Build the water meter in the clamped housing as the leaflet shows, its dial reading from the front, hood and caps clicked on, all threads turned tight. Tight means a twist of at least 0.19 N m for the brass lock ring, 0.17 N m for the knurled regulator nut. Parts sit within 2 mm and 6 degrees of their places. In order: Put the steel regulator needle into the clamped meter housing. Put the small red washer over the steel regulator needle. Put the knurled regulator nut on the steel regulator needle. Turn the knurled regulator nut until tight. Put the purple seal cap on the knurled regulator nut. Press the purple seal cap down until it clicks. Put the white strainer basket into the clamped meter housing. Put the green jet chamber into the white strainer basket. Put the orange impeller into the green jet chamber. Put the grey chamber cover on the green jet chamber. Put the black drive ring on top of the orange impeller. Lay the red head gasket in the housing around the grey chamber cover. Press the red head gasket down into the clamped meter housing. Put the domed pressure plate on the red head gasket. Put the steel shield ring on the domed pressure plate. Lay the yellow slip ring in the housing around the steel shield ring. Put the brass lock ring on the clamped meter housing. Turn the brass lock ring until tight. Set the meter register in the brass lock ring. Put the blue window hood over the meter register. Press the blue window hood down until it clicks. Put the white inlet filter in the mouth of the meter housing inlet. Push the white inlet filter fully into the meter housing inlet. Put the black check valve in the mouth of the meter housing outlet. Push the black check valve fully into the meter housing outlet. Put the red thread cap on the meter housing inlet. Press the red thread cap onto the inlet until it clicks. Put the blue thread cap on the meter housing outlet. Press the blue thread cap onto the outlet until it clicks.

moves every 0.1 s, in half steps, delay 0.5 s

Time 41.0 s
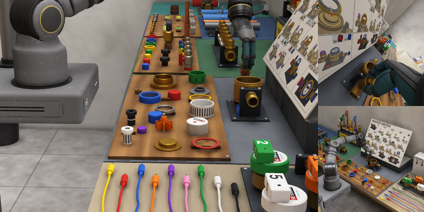C519 R558583580501600500495500400018t511523604i520553605m505554605e476532610

R498494498498352500500t500498500m500505500
R496496496498346500500m500503500
R496500496498344500500
R496500498500348498500
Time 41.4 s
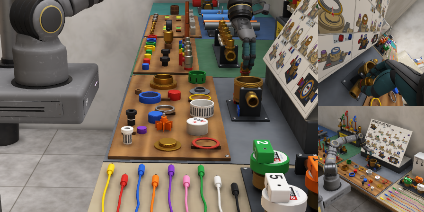C519 R558582581500600501508501400023t513520605i519555605m505556605e476531610

R498494500500358496500
R502486502500368494500
R504482500500370494500t499500500
R506484498500364494500i501500500
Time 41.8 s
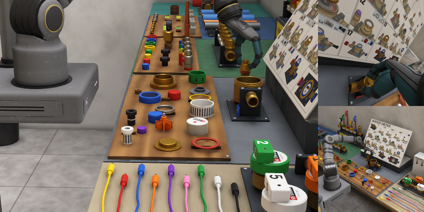C519 R558582581498600501575502433030t513518605i519560605m505560605e464516612

R506488498504356494500
R506492498506348496500e563550407
R504496496508344498500
R504500496506342498500t500501500i500499500
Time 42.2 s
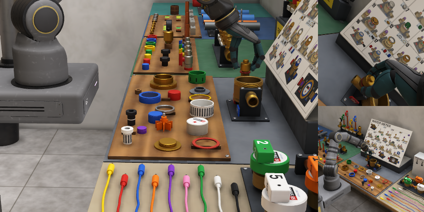C519 R557583581497600500600503502030t513518605i519560605m505560605e464498586

R500504492506352500500t500506500i500495500m500495500
R498506492504372500500
R498506492502406500500t500501500i500494500m500495500
R498504494t500499500i500494500m500495500
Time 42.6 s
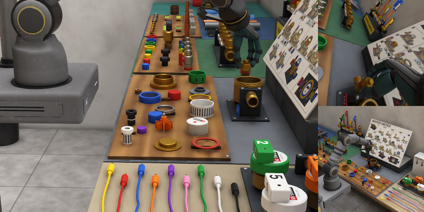C519 R557582581499600498572502569030t512518605i520560605m505560605e470499567

Ri500494500m500495500
R498500496500494502500i499500500m500495500
R498500496500518502500t500507499i499496499m500498499
R498498496500546502500t501514496i498493497m500495497
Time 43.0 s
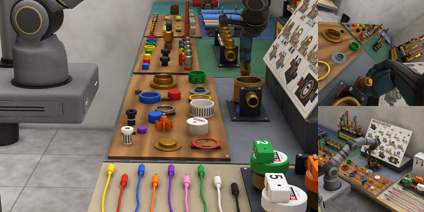C519 R558582581500600499504501600023t513521605i520556605m505556605e483514560

R498496496500582500500t502520494i498489496m500492496
R500494498500616500500t502519494m500491496
R500492498500638500500
R498492498500650500500
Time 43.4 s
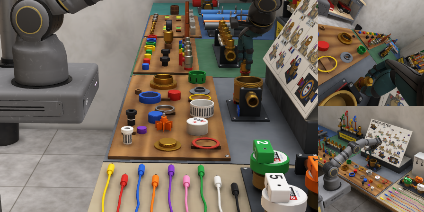C519 R558583581500600500488500599021t513520605i520554606m505553606e487522560

R498490498500654500500
R496490496498654500500
R496490496498648498500e440460611
R498492498500638498500e455486636
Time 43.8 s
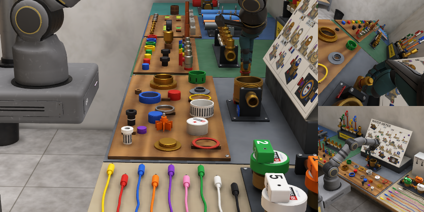C519 R558583581500600500529500596018t512523604i520552605m505553605e481512560

R498492498500630496500e466514660
R500494498498632496500t504516495i498488496m499489495e477552685
R500492498496640498500
R502490500494648496500
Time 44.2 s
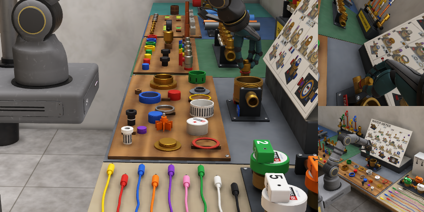C519 R558583581498600499589502545017t511523604i520553605m505554605e469499567

R502490500494654496500
R502492502492656496500m500492497
R502496502494656498500
R500500502494640500500
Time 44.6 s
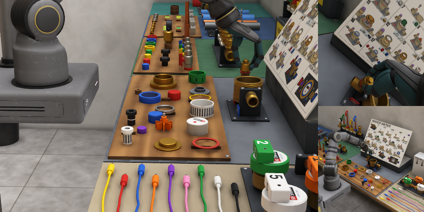C519 R558583580497600502597503476017t513524604i521554606m505554605e463498588

R500502500496620500500t503515496i498492498m500494498
R498502500496582502500t502506499i499497499m500497499
Rt501499500i500501500m500500499
R500498500500498502500t501499500i500501500m500501500
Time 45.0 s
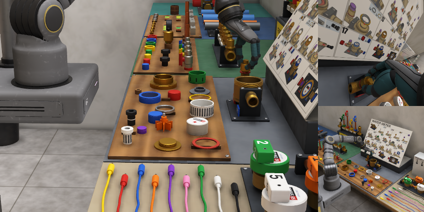C519 R558583580499600502551502414017t513523604i520552605m504552605e465517612

R500496500500454500500t501498500i500502500m500501500e462476534
R500494500502410500500t501498500i500502500m500502500
R500494500500378500500t501496500i500506500m500505500
R498494498500358500500t501498500m501505500
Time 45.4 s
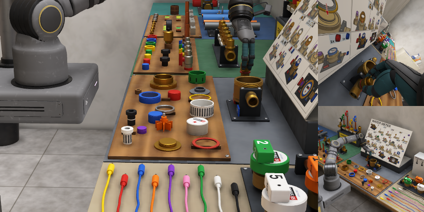C519 R558583580501600500492500400018t511522604i520553606m504553605e477532609

R496496498498348500500m501504500
R494498498498344500500
R494500498500344500500
R498498500500352498500
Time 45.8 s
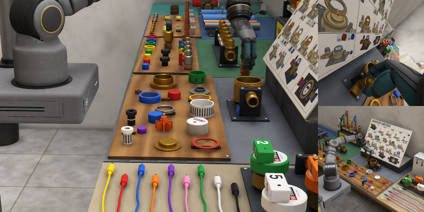C519 R558582581500600501516501401024t512520604i520555606m504556605e475530611

R500490502500364494500
R504482502500370492500
R504482500500368494500e524486347
R506486498502360494500e538514372
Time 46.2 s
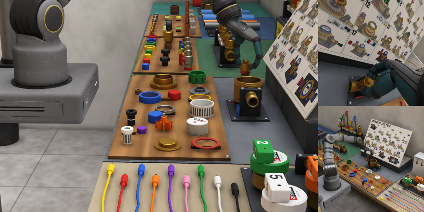C519 R558582580498600501581502441030t512518604i520560606m505560605e463512609

R506490498504350496500
R506494496506344496500
R504498496508342498500
R502502494506346500500t500504500i500495500m500497500
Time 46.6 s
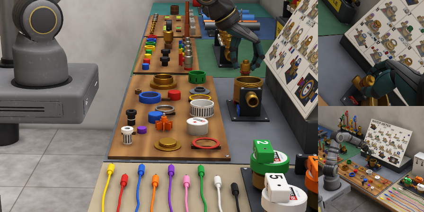C519 R557583581497600499599503510030t512518604i520560606m505561605e464497582

R500506492506362500500t500506500i500493500m500495500
R499506490504388500500t500501500i500493500m500495500
R498506492502426500500i500493500m500495500
Rm500495500
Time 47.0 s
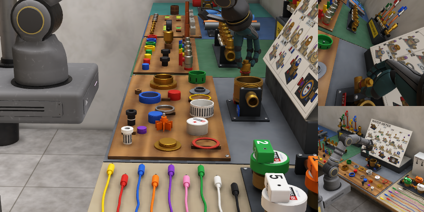C519 R557582581499600497564502577030t513518604i520560606m505561605e471500565

R498502496500484502500i499498499m500495500
Rt500505499i499494498m500498499
Rt501513497i498491497m500496497
Rt501519495i498488496m500492496
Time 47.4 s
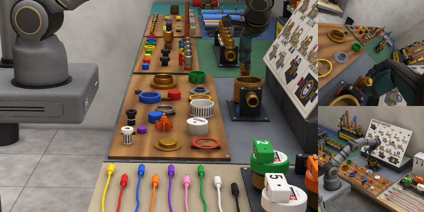C519 R558582581501600500498500600022t513520605i521554606m505556605e484516559

Rt502518495i498487496
R500500496500508500500
R500498496500532500500
R500496496500562500500
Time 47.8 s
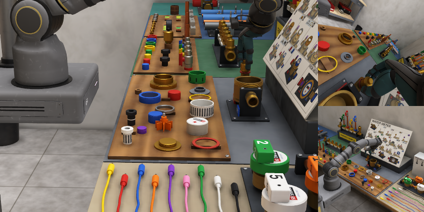C519 R558583581500600500487500599020t513521604i521553606m505553605e487522559

R500496498500600500500
R500494498500628500500
R498492498500646500500
R498492498500654500500e411406558
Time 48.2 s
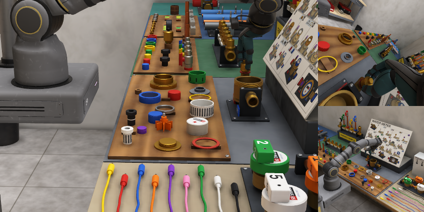C519 R558583581500600500488500599017t512523604i521552606m506553605e487522559

R496492496498656500500
R496492496498652500500t505518494
R496492496500644498500
R498492496500634498500
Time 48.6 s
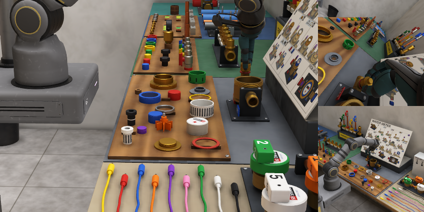C519 R558583581500600500537500593017t512522604i522551606m506552605e480510559

R498494498500632498500
R500494498498638498500t505515496i496486495m499490496
R500492498496646496500e490606698
R502492500492652496500
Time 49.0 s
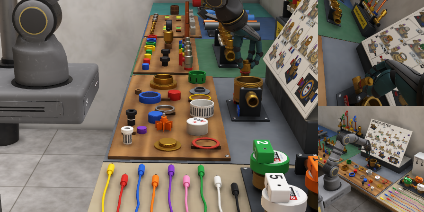C519 R558583581498600499593502538017t511523604i522552606m506554605e468498569

R502492502492656496500
R502494504492658498500t501517495m500494498
R500498504494650498500
R500502502494632500500t503519494m500495498
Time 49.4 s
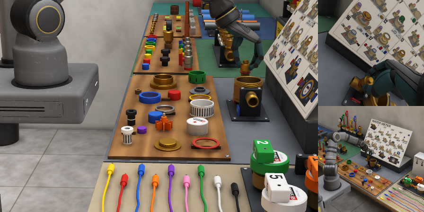C519 R558583580497600502595504468017t513524604i522553606m505553605e463499591

R498502502496602500500t503511498i499493498m500497499
R498502502498564502500t502501500i500499500m500499500
R498500500500522502500t502498500i500501500m500500499
R500500500500476502500t502498500i499502500m500500499
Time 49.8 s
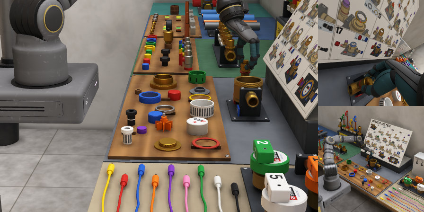C519 R558583580500600502541502409017t513522605i521551606m505552605e467520613

R500496502500432502500t501497500i499502499m500501499
R500494500500392500500t501497500i500502500m500502500e417430550
R498494500500366500500t500496500i500509499m500506500
R496494498500350500500t500499500m500506500
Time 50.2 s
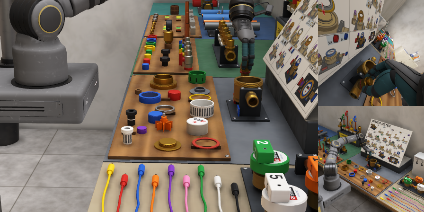C519 R558583580501600500490500400019t511521605i521552606m505553606e478532608

R494496498498346500500i499505499m500504500
R496498498500344500500t500501500i499500500
R496500500500348498500t500501500i500499500
R500494502500358496500m500499500
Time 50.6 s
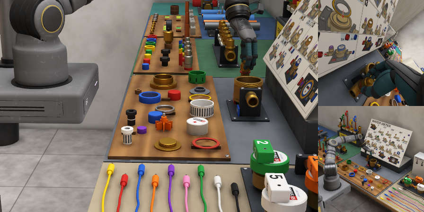C519 R558582581500600501524501403025t513518605i521555606m505556605e473528612

R502486502500368494500
R504482500500372492500
R506484498500368494500
R506488498502360494500
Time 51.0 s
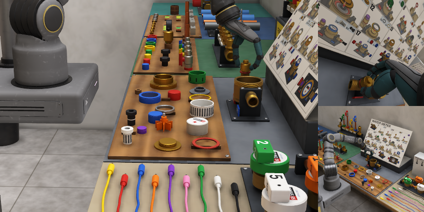C519 R557583580497600501586503450031t513518605i520561605m505561605e463509606

R506492498506350496500e561550405
R504496496508344498500
R504500496508342498500
R502504494506352500500t500505500i500496500m500495500
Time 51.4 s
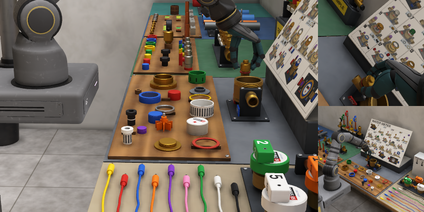C519 R557583581497600499598503518030t513518605i520560605m505560605e465497579

R500506492504370500500
R498506492502404500500t499500500i500495500m500495500
R496504494502442500500i500495500m500495500
Ri500495500m500495500
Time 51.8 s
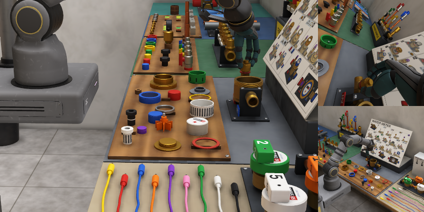C519 R557582581499600498557502582030t513518605i520560605m505560605e472502563

R498500496500492502500i500495500m501500500
R498500496500514502500t500506499i499499499m500498499
R498498496500542502500t501513497i499496498m500495497
R498496498500578500500t502519495i498493497m500492496
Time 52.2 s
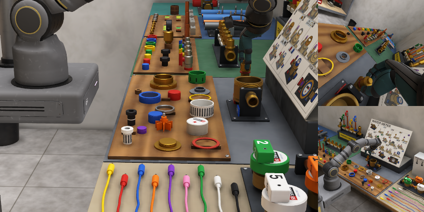C519 R558583581500600500495500600023t513520605i520556605m505555605e485518559

R500494498500612500500t502518494i499492497m500491496
R498492498500636500500t502515496i499493498m500492497
R498492498498650500500t502517495i499492498
R498490498498654500500m499492497
